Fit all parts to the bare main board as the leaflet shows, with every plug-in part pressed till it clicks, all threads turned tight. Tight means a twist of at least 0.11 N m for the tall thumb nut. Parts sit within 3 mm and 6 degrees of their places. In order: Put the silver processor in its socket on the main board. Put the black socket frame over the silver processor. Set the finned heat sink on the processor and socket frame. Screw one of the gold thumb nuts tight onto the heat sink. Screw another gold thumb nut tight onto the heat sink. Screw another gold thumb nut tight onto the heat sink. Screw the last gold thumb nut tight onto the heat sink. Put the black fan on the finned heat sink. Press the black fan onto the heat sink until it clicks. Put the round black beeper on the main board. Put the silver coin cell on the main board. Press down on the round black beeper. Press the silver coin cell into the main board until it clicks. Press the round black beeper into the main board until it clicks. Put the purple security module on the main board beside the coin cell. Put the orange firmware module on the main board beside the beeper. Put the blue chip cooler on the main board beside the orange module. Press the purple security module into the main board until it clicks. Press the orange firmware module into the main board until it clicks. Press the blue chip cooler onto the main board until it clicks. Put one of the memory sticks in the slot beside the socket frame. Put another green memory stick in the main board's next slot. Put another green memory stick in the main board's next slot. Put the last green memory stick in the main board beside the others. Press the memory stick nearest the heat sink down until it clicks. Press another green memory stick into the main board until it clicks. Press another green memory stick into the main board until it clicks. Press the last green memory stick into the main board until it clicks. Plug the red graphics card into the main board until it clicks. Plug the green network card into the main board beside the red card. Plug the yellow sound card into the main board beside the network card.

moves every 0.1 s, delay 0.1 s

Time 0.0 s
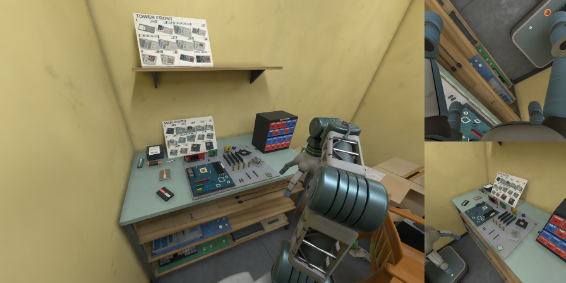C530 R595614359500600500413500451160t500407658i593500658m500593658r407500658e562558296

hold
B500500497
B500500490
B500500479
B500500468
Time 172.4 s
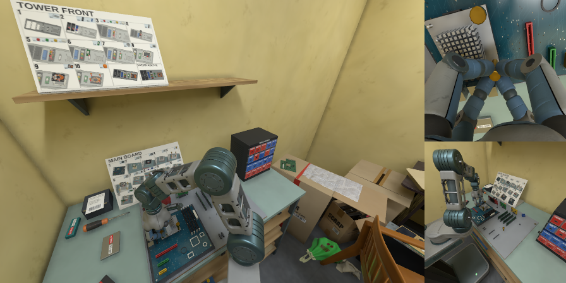C530 R444666339499600500434500425009t500485656i514500657m500514657r486500657e503563321

R501499500500560500500
R501499500500560500500
R501499500500561500500e502502500
R501499500500561500500
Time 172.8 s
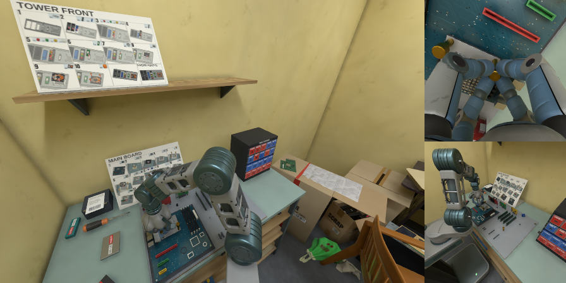C530 R444666339500600500400500492009t500485656i514500657m500514657r486500657e503562321

R501499500500560500500
R501499500499560500500
R501499500499560500500
R501499500500560500500
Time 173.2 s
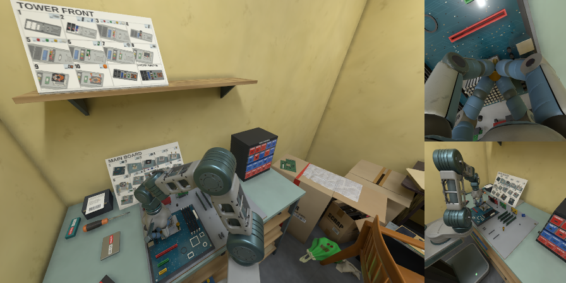C530 R443666339500600500439500579009t500485656i514500657m500514657r486500657e503563321

R501499500500560500500
R501499499500560500500
R501499499500560500500
R501499499500560500500
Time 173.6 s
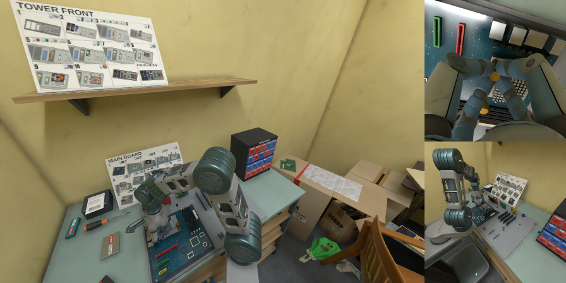C530 R444666339500600500522500598009t500485656i514500657m500514657r486500657e502562321

R501499499500560500500
R500499500500560500500e500503501
R500499500500560500500
R500498500500560500500
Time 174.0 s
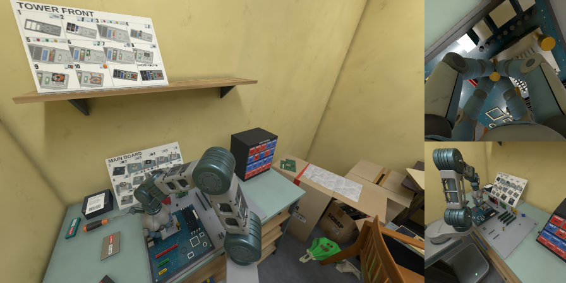C530 R443666339500600500589500545009t500485656i514500657m500514657r486500657e502563321

R500499500500556500500
R500499500500535500500
R500498500500513501500i460499467m501463469r539499468
Rt500523486i462499471m501465473r537499472
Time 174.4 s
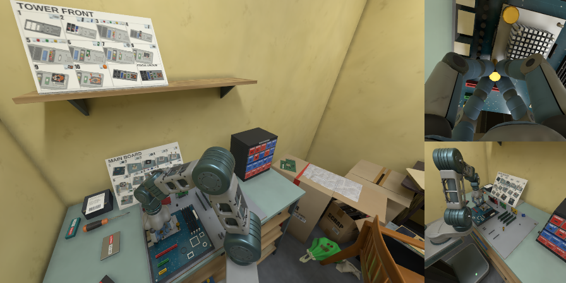C530 R444666339500600500600500494009t500485656i514500657m500514657r486500657e502562321

R500499500500500500500t500518490i469499479m501472480r530499479
Rt500513493i476499486m501479487r523499486
R500498500t500505498i491500496m500492496r508500496
Rt500499500i501500500m500501500r499500500
Rt500497500i503500500m500503500r497500500
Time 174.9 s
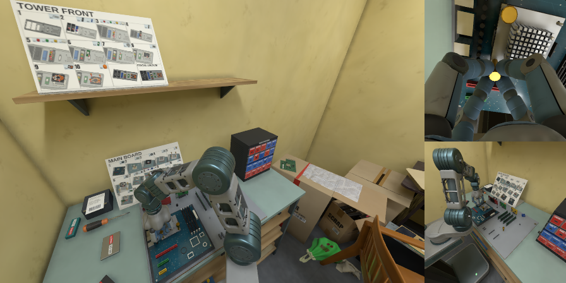C530 R444666339500600500600500493011t500484657i515500657m500514657r485500657e502562321

Rt500496499i504500499m500504499r496500499
hold
Rt500499500
Ri502500500m500502500r498500500
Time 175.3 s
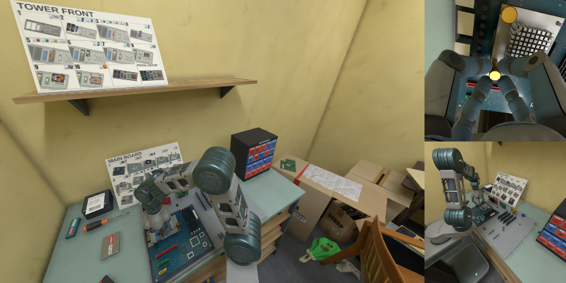C530 R444665339500600500600500493019t500480656i519500657m500519656r481500657e502562321

hold
R500499500
R500498500500496500500i502500501
R500497500500476500500
R500498500500454500500t500499500m500501500
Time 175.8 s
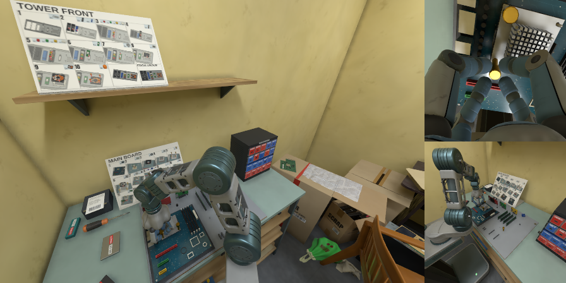C530 R444665339500600500600500499020t500481657i520500657m500520657r479500657e502562321

R500499500500442500500r499500500
R500500500500440500500t500498501i501500500m500501501
R501500500500440500500
R501500500500440500500
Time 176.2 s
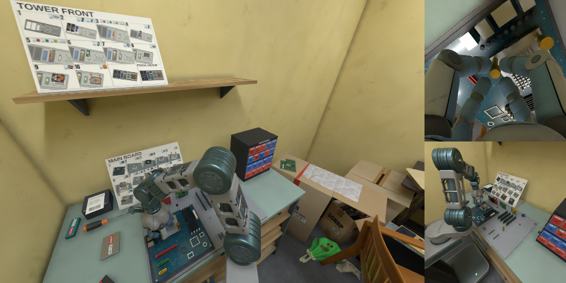C530 R444664339500600500560500580023t500479657i521500657m500521657r479500657e503562321

R500500500500440500500
R500500500500440500500
R500500500500440500500
R500500500500440500500
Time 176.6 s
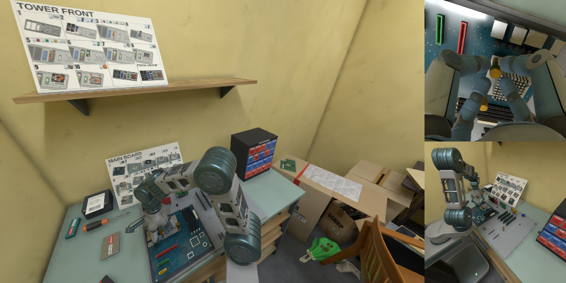C530 R444664339500600500476500597024t500479658i521500657m500521658r479500657e503562321

R500500500500440499500e500505501
R500500500500440499500
R501500500500440500500
R499500500500440500500
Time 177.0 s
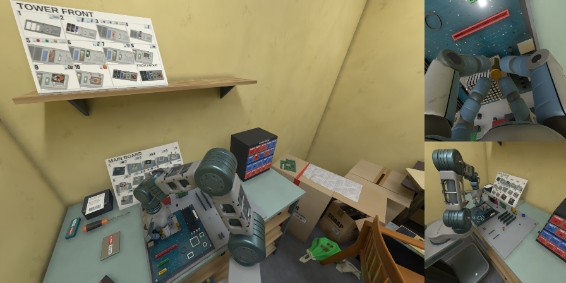C530 R444665339500600500410500543024t500479658i521500657m500521658r479500657e503563321

R499500500500440500500
R500499500500440500500
R501500500500440500500
R500500500500440500500
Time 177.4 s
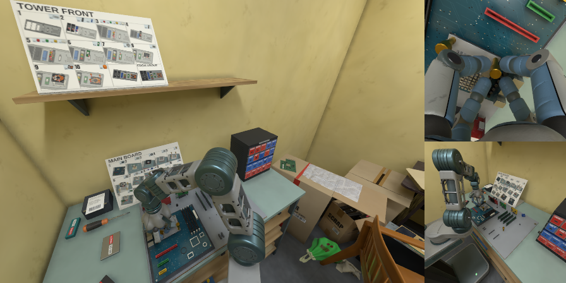C530 R444665339500600500409500458024t500479658i521500657m500521658r479500657e503563321

R500500500500440500500
R500500500500440500500
R500500500500440500500
R500500500500440500500
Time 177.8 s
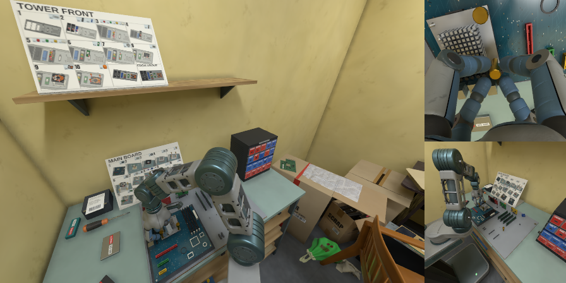C530 R444665339500600499474499403024t500479658i521500657m500521658r479500657e503563321

R500500500501440500500
R500500499501440500500
R500502499500440500500e501504500
R500504500500444500500
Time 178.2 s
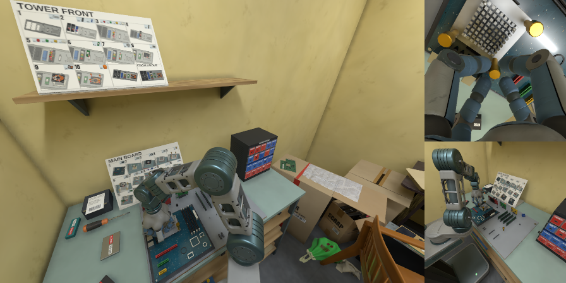C530 R444665339500600500558500419024t500479658i521500657m500521658r479500657e503563321

R501503501500465500500
R500500500500487500500
R500500500500498500500
hold
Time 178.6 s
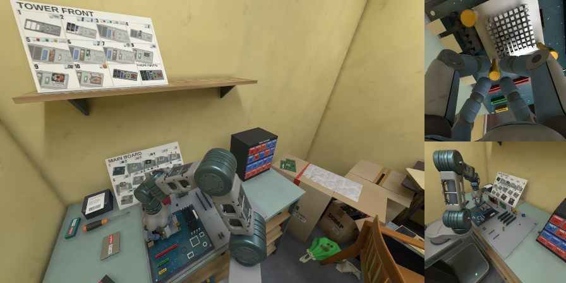C530 R444665339500600500581500441024t500479658i521500657m500521658r479500657e503564321

Rt500505500i495500500m500495500r505500500
Rr510500500
Rt500505500m500494500
Rt500505500i495500500m500494500r504500500
Rt500500499i495500500m500495500r499500500
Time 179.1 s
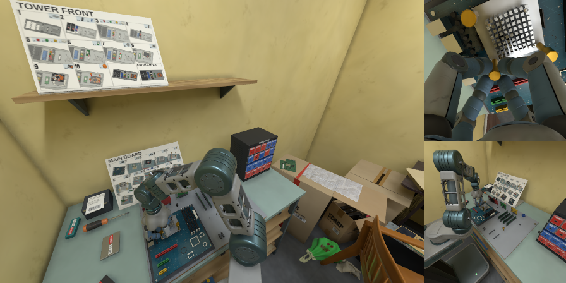C530 R444665339500600500581500441015t500483658i517500657m500517658r484500658e503564321

Rt500506497i492500496m500492496r510500495
Rt500517490i477500485m500476484r527500484
Rt500522487i471500479m500470478r534500477
R500500500500504500500i472500481m500471480r532500479
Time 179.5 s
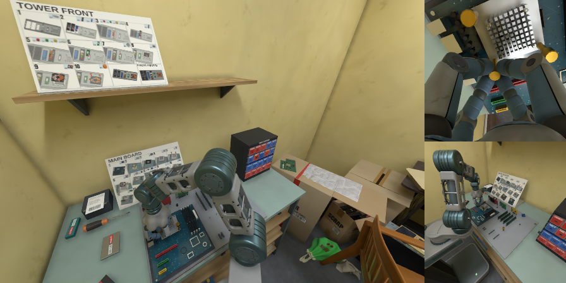C530 R444665339500600500581500441010t500485657i515500657m500514657r485500658e503564321

R500499500500524500500
R500499500500546500500t500519489
R500499500500558500500t500521488i471500480m500470479r533500477
R500499500500560500500t500523486i467500476m500466475r536500473
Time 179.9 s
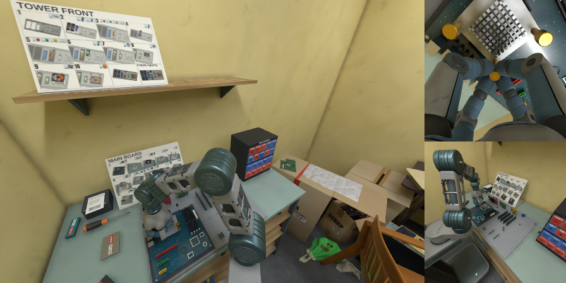C530 R444666339500600500537500407010t500485657i514500657m500514657r485500657e503563321

R500499500500560500500t500526483i464500472m500463471r540500469
R500499501500560500500t500527482i462500470m500462469r541500467
R501499501500560499500
R501499500500560499500
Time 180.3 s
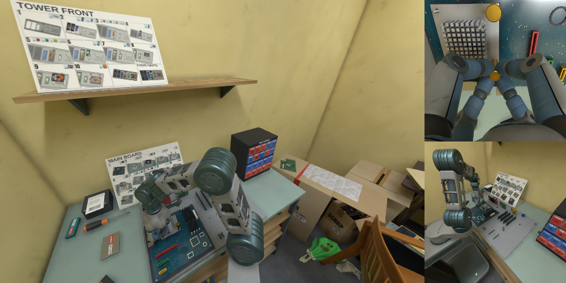C530 R444666339500600500452500412010t500485656i514500657m500514657r486500657e503563321

R501499500500560500500e502502500
R501499500500560500500
R501499500500560500500
R501499500500561499500
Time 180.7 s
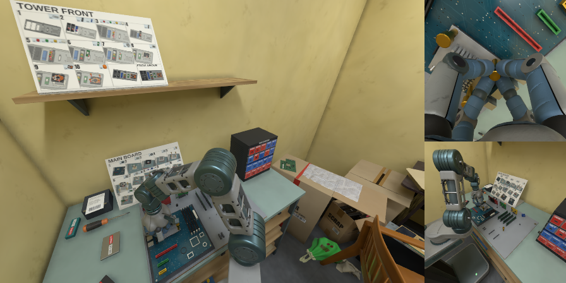C530 R443666339500600500402500481009t500485656i514500657m500514657r486500657e503563321

R501499500500561500500
R501499500500560500500
R501499500500560500500
R501499500499560500500
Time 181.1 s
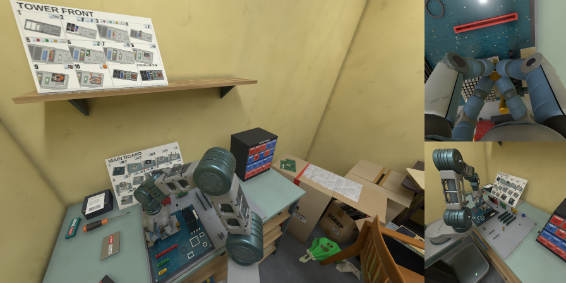C530 R444666339500600501423500564009t500485656i514500657m500514657r486500657e502563321

R501499500499560500500t500526483m499462468
R501499499500560500500
R501499499500560500500m499462469e503502500
R501499499500560500500m499462469
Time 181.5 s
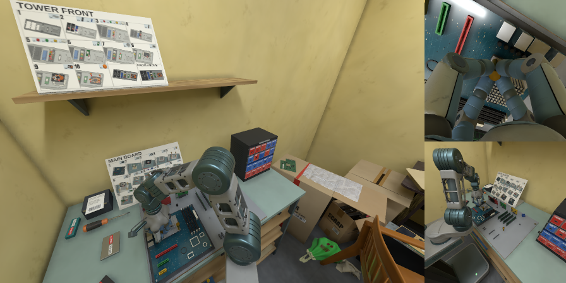C530 R444666339500600500501500600009t500485656i514500657m500513657r486500657e502563321

R501499499500559500500m499462469
R501499499500560500500m499462469
R501499499500560501500m499462469
R500499499500560500500i462499470m499462469r541499467
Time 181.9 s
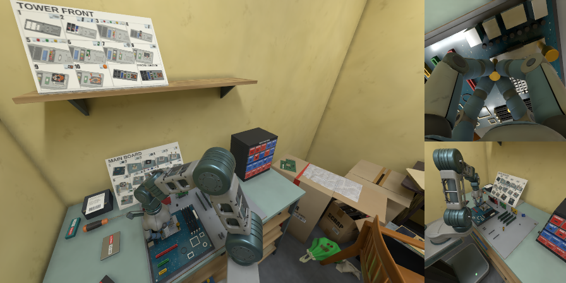C530 R444666339500600500577500564009t500485656i514500657m500513657r486500657e502563321

R500499500500560500500i462499470m499462469r541499467
R500499500500556500500m499462468r541499467
R500499500501536500500m499462468r541499467
Ri462499470m498462469r541499467
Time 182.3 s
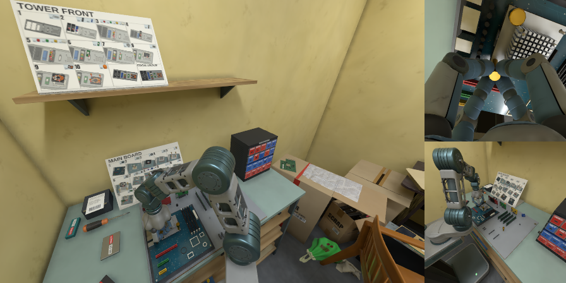C530 R444666339500600500600500495009t500485656i514500657m500513657r486500657e502562321

R500499500500502500500m498462468r541499467
Rt499521487i468499476m498467475r535499474
Rt499518490i472499481m498472480r531499479
Ri472499481m498472480r531499479
Ri472499481m498471480r531499479
R500498500i472499481m498471480r531499479
Ri472499481m498471480r531499479
Ri472499481m498471480r531499479
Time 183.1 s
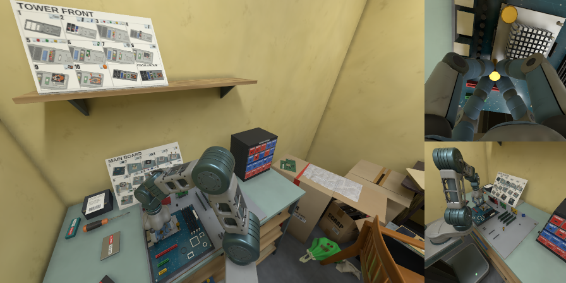C530 R444666339500600500600500493011t500484657i515500657m500514657r485500657e502562321

Ri472499481m498471480r531499479
Ri472499481m498471480r531499479
Ri472499481m498471480r531499479
Rt500510495i485499491m499484491r517499490
Rt500499500i501500500m500499500r501500500
Rt500498500i502500500m500502500r498500500
R500498500t500496500i504500500m500504500r496500500
Rt500497499m500504499r496500499
hold
Rt500499500i502500500m500503500r497500500
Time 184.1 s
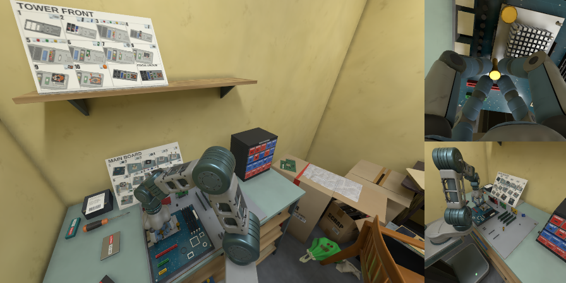C530 R444665339500600500600500493018t500481657i518500657m500518657r482500658e502562321

Rt500499501i502500500
Rm500502500
R500498500
R500497500500487500500i502500501
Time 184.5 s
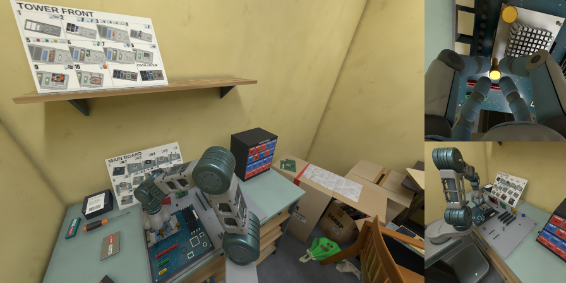C530 R444665339500600500600500493023t500479657i520500657m500521657r479500658e502562321

R500497500500464500500
R501499500500446500500
R500500500500441500500
R500500500500440500500
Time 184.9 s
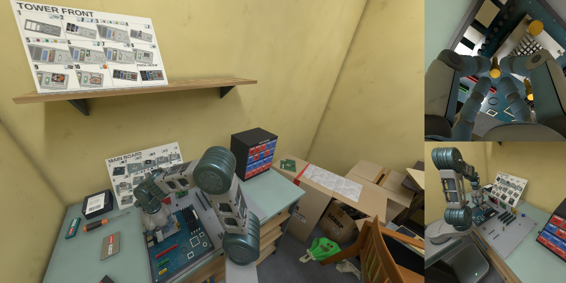C530 R444664339500600500582500557023t500479657i521500657m500521657r479500658e502562321

R500499500500440500500
R500500500500440500500t500499500e503503500
R500500500500440500500
R501500500500440500500
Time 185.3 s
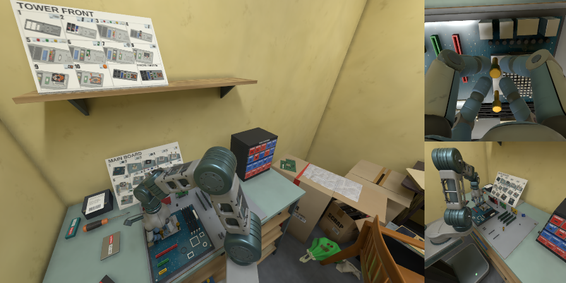C530 R444664339500600500509500600024t500478657i521500657m500521657r479500658e503562321

R500500500500440500500
R500500500500440499500
R500500500500440499500
R500500500500440500500
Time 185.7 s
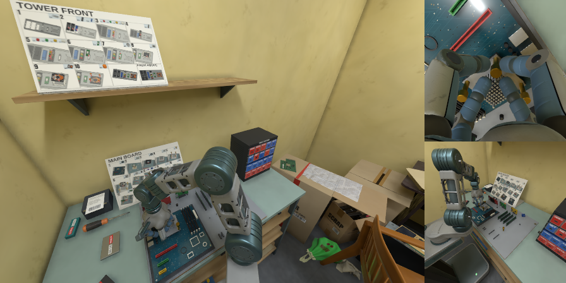C530 R444664339500600500437500578024t500478657i521500657m500521657r479500658e503562321

R500500500500440500500
R500500500500440500500
R500500499500440500500
R500500500500440500500
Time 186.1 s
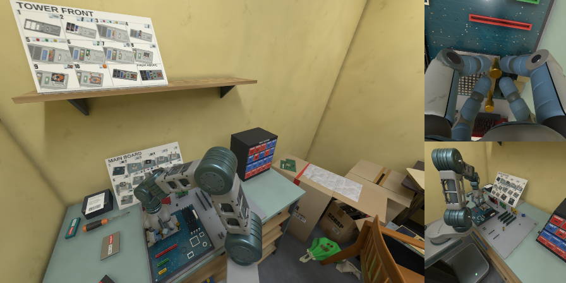C530 R444664339499600500400499501024t500478657i521500657m500521657r479500658e503562321

R500499500500440499500
R500500500500440499500
R500500500500440500500
R500500500500440500500
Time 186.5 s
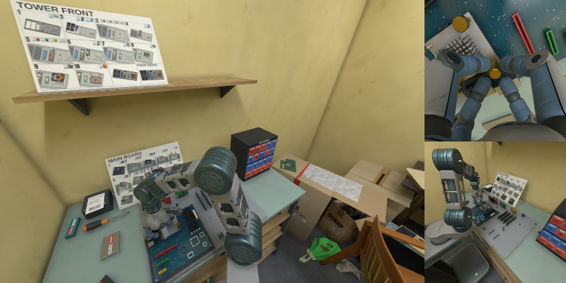C530 R444664339500600500445500417024t500478657i521500657m500521657r479500658e503562321

R500500500500440500500e503503500
R499500500500440500500
R501500500500440501500
R500501500500440501500
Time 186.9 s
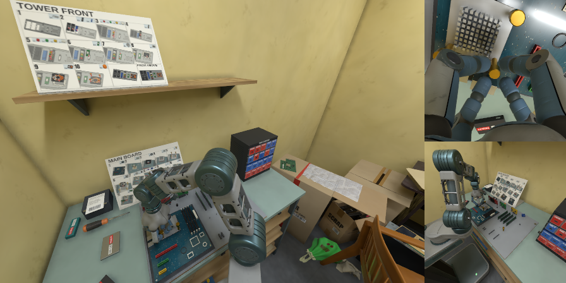C530 R444664339500600500529500404024t500478657i521500657m500521657r479500658e503563321

R500503500500440500500
R500503500500453500500
R500502500500477500500
hold
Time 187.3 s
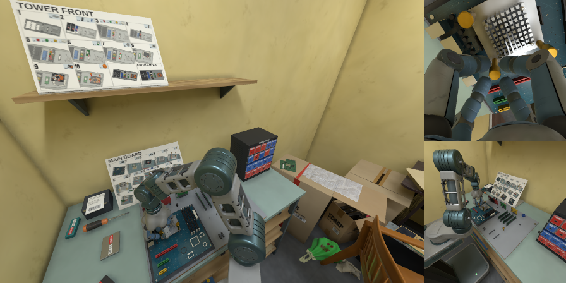C530 R444665339500600500581500441024t500478657i521500657m500521657r479500658e503563321

hold
hold
Rt500510500i495500500m500491500r505500500
hold
Rt500505500i495500500m500496500r505500500
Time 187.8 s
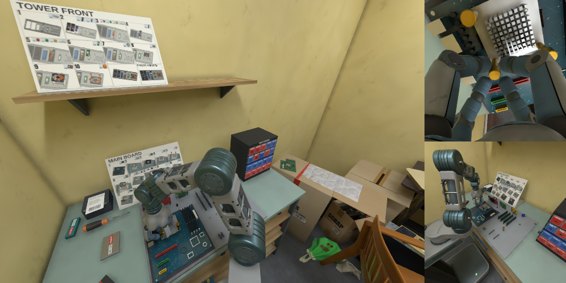C530 R444665339500600500581500441014t500484658i518500658m500516657r482500658e503563321

Rt500499499i495500500r505500500
Ri495500500r501500500
Rt500514494i485500492m500483492r516500492
Rt500525487i471500480m500468480r530500479
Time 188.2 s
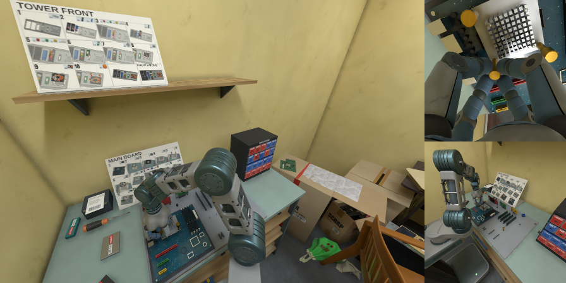C530 R444665339500600500580500441013t500483657i515500658m500515657r484500658e503563321

Rt500525485i468500476m500467477r533500476
R500500500500513500500t500522487i472500480m500470480r530500479
R500499500500536500500r529500480
R500499500500553500500t500524486i469500478m500467477r533500477
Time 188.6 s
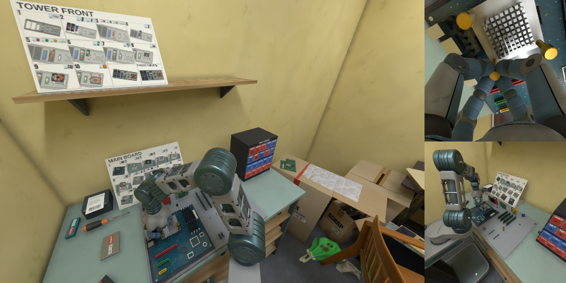C530 R444665339500600500564500424010t500485657i514500657m500514657r485500657e503563321

R500499500500559500500t500526483i465500473m500463472r536500472
R500499500500560500500t500529481i462500469m500460468r539500468
R500499500500560500500e501502500
R500499500500560500500r539500469
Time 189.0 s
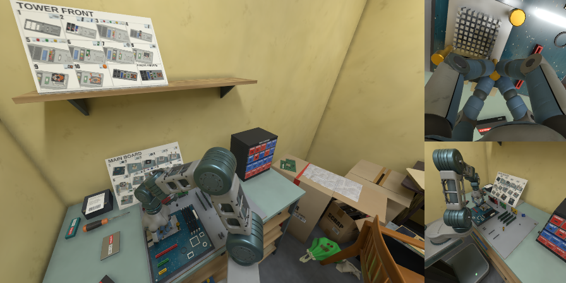C530 R444665339500600500483500401009t500486657i514500657m500514657r485500657e503563321

R500499500500560500500
R500499500500561500500
R500499500500561500500
R501499500500560500500
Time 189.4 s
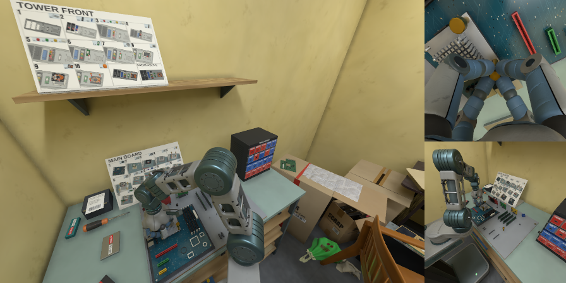C530 R444665339499600500413500451009t500486657i514500657m500514657r485500657e503563321

R501499500500560500500
R501499500500560500500
R501499500499560500500
R501499500499560500500e502501501
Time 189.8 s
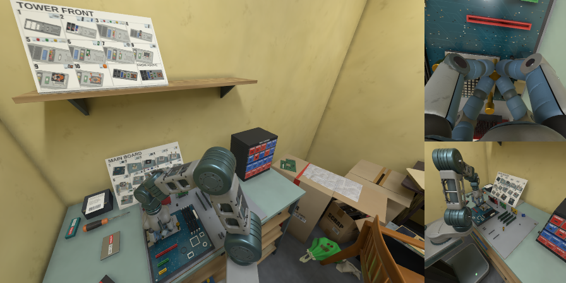C530 R444665339500600500406500535009t500486657i514500657m500514657r485500657e503562321

R501499500500560500500
R501499500500560500500
R501499500500560500500
R501499500500560500500
